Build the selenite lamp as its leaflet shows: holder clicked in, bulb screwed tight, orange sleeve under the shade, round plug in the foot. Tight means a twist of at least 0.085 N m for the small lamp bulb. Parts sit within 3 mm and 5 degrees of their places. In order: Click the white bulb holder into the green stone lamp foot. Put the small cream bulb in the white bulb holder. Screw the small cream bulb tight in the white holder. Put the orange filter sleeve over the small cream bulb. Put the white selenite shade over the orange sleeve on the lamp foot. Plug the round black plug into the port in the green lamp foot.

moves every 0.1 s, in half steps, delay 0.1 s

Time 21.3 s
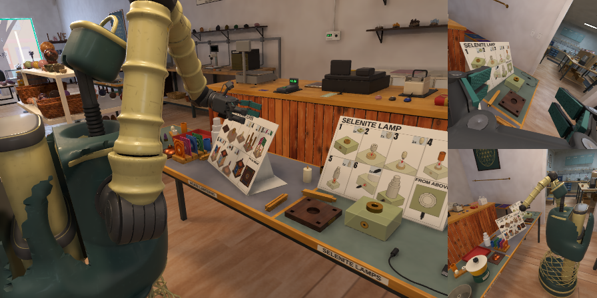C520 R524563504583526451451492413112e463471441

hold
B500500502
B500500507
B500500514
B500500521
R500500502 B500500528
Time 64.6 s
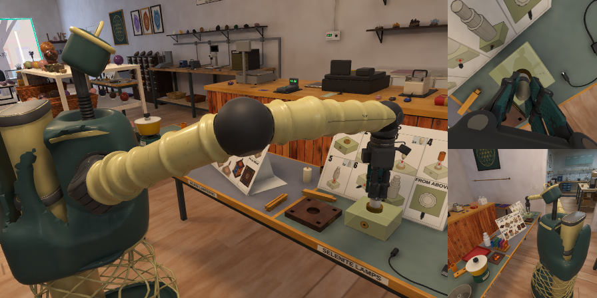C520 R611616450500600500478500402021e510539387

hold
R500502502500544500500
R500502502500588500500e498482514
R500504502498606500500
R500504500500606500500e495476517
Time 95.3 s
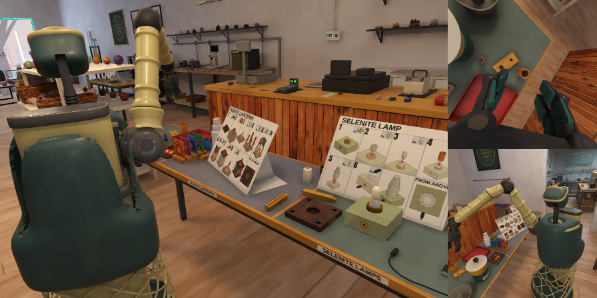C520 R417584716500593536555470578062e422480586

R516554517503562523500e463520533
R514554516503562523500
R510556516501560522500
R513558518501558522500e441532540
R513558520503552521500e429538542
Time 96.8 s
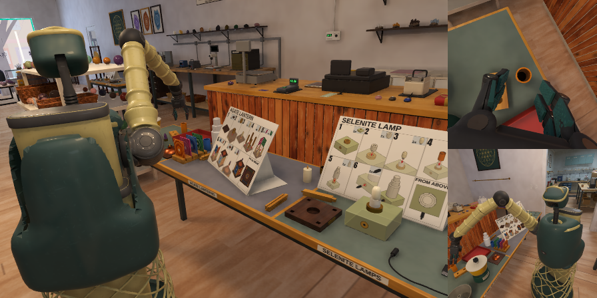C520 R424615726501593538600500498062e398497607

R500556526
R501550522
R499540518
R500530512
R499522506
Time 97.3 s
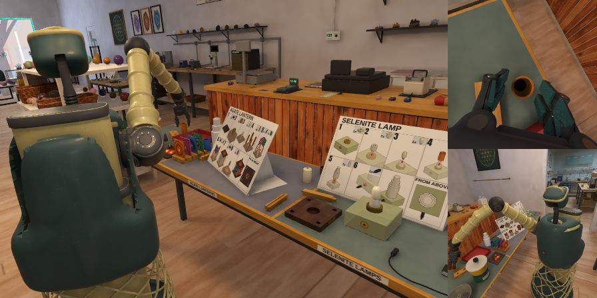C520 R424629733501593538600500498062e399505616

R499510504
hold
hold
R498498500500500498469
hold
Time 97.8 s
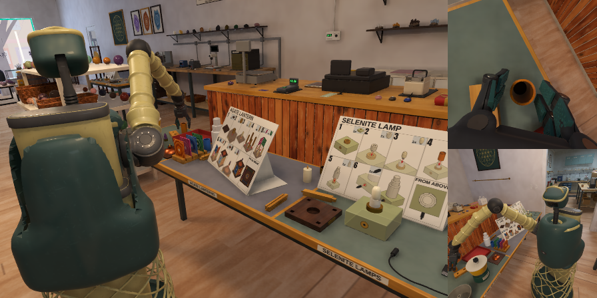C520 R424632734501593538600500498062e400507618

hold
R500500498
R500496498
R500474500
R496446497
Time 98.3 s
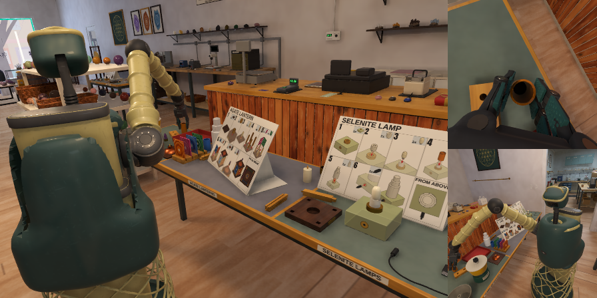C520 R424632734501593538600499498039e399507618

R488418488
R477404476
R465404464e444458439
R456408455e437460434
R451412452
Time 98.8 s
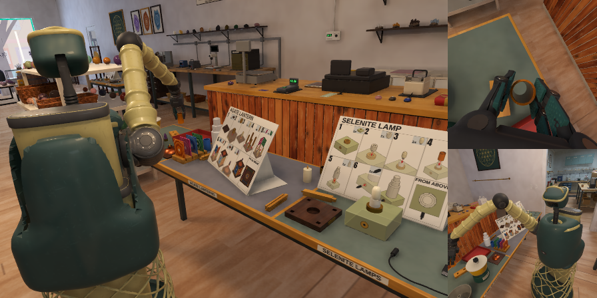C520 R420611729501592538600500498039e392498606

R451412452
R451412452
R451414452
R456424457
R463434464
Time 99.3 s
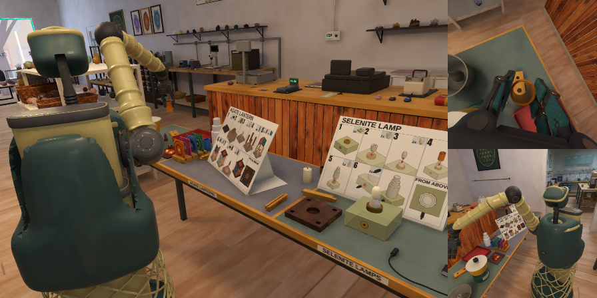C520 R406587716501592538600499498039e378488586

R473452476
R480468483e504484474
R489486490e514488486
hold
R500500500
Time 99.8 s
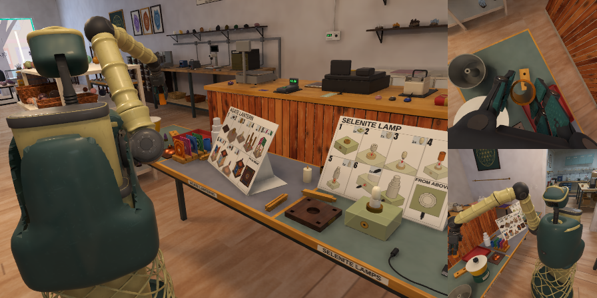C520 R400575710501592538600499498039e375484576

hold
hold
Re518492501
Re538484500
Re543484498
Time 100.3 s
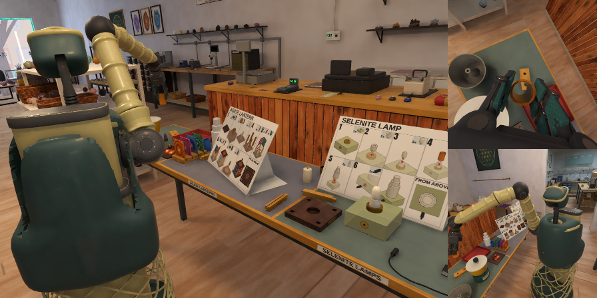C520 R400576710501593538600499498039e377483576

hold
hold
hold
R502498500
B500500495
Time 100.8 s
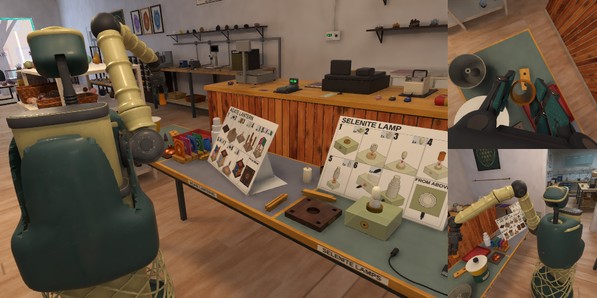C520 R400576710501593538600500498039e382481576

B500500488
R500500498 B500500481
B500500474
R502500498 B500500468
B500500462
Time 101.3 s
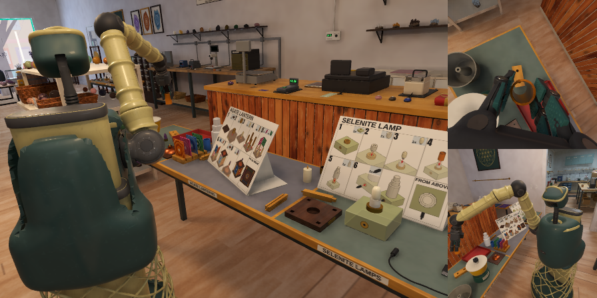C520 R412576708503593538600499493039e387481575

B500500456
R502498498 B500500449
B500500444
B500500440
B500500435
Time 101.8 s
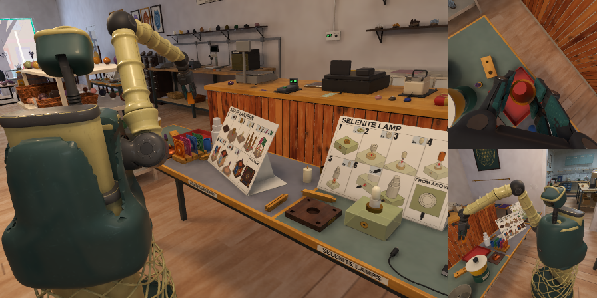C520 R450576698510593537597500476039e402481571

B500500430
B500500427
R502500498 B500500424
B500500421
B500500418
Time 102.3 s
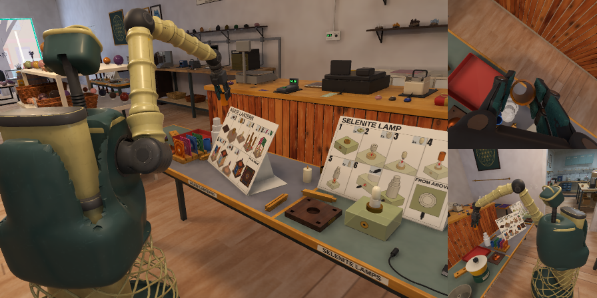C520 R502576670519593533587500451039e423481561

B500500417
B500500416
B500500415
B500500415
B500500415
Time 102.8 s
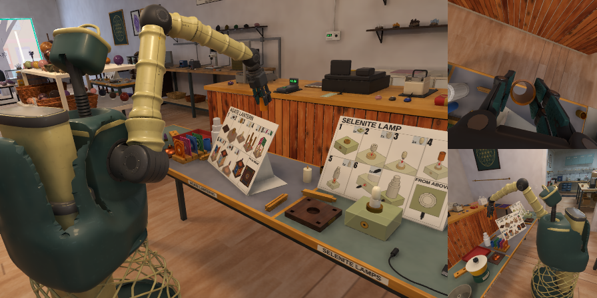C520 R552576621528593525568500426039e442481541

B500500416
B500500418
R498498500 B500500421
B500500423
B500500426
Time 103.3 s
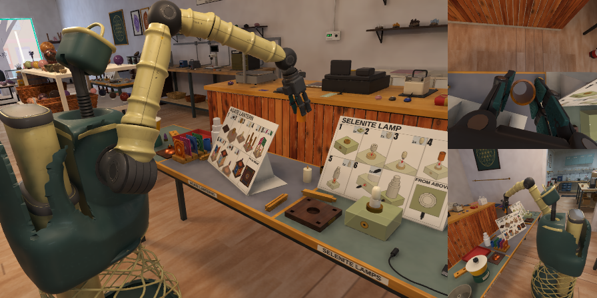C520 R583576559534593516542500409039e455481517

B500500429
B500500434
B500500439
B500500443
R499498504 B500500448
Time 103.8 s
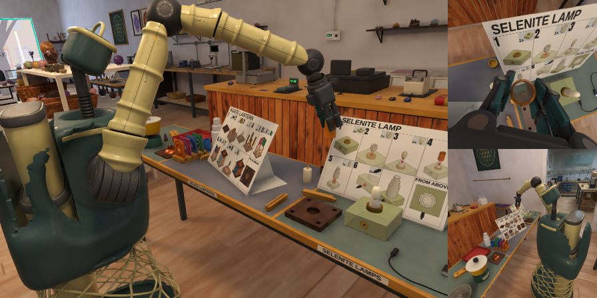C520 R594576502537593506517500401039e459481495

B500500454
B500500460
B500500467
R500500502 B500500473
B500500479
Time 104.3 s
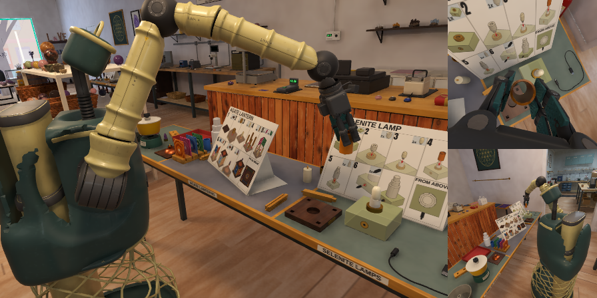C520 R593575466538593500501500400039e459481480

B500500486
R499498504 B500500493
hold
hold
hold
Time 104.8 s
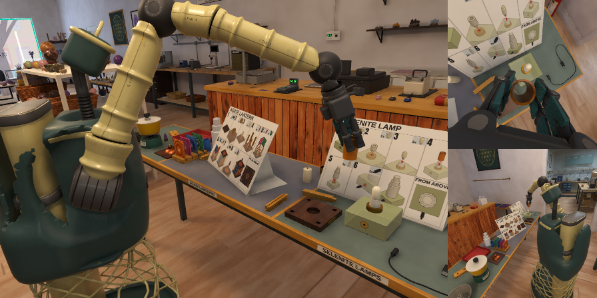C520 R592575456538593498496500400039e458481477

R500498500500498500500
R502492500500482500500e502498488
R504490501500462500500e504490458
R508496499500442500500
R510504498502426500500
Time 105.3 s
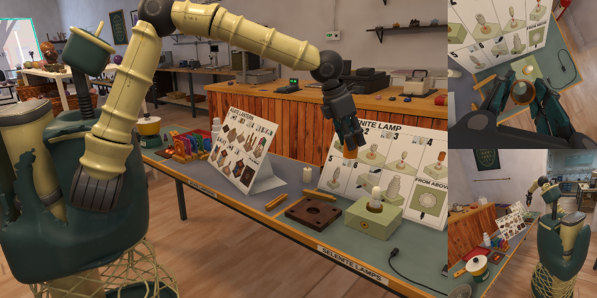C520 R592574456538593503510499400039e459480473

R510510498502416500500
R508510501502412500500
R506508503502406500500
R506508501502402500500
R507508495502402500500e563554376
